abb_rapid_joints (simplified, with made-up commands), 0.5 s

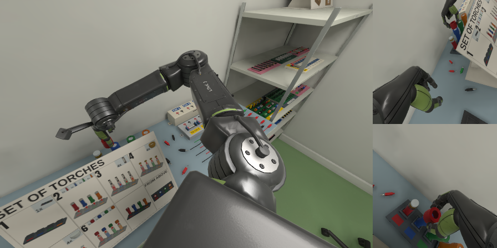R joints 103 48 -111 112 -123 68 -94, 520 -205 181, -2 3 -100, 98 -21 -2, 31, tips 15 23 124, 24 70 126, 6 69 125, -10 42 58, -21 41 52. L joints 98 49 -98 84 114 -56 -31, 557 195 231, 0 0 -100, -50 87 0, 13, tips 15 -27 124, 15 -66 125, 7 -44 74, -10 -40 66, -21 -39 60. Torso joints 465. Base. Head -59 44. Camera 67 -70 618, 37 -62 -70, -86 -51 0
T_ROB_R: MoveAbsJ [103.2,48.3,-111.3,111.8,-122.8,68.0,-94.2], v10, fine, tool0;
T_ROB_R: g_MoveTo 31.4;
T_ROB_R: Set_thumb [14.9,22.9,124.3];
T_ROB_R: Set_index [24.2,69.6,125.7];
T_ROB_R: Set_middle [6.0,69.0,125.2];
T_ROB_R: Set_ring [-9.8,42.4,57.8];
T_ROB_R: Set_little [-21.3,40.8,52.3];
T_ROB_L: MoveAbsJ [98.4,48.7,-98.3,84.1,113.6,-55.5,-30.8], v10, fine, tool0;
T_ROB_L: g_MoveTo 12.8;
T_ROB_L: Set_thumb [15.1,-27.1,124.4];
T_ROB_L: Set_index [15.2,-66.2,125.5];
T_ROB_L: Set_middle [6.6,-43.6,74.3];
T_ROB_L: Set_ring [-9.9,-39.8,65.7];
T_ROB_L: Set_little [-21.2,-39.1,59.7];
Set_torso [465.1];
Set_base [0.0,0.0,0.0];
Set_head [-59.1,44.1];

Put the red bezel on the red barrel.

T_ROB_R: MoveAbsJ [100.8,38.2,-110.9,102.4,-122.2,65.4,-93.7], v150, fine, tool0;
T_ROB_R: g_MoveTo 16.4;
T_ROB_R: Set_thumb [15.9,28.9,123.4];
T_ROB_R: Set_index [23.1,64.3,124.7];
T_ROB_R: Set_middle [6.0,67.4,124.7];
T_ROB_R: Set_ring [-9.9,42.6,57.2];
T_ROB_R: Set_little [-20.9,40.7,52.2];
T_ROB_L: MoveAbsJ [98.4,48.8,-98.3,84.3,113.5,-55.4,-30.7], v10, fine, tool0;
T_ROB_L: g_MoveTo 12.5;
T_ROB_L: Set_thumb [15.5,-27.3,124.4];
T_ROB_L: Set_index [14.7,-65.7,125.3];
T_ROB_L: Set_middle [6.5,-43.7,74.3];
T_ROB_L: Set_ring [-10.0,-39.9,65.7];
T_ROB_L: Set_little [-20.9,-39.0,59.7];
Set_head [-59.0,44.1];
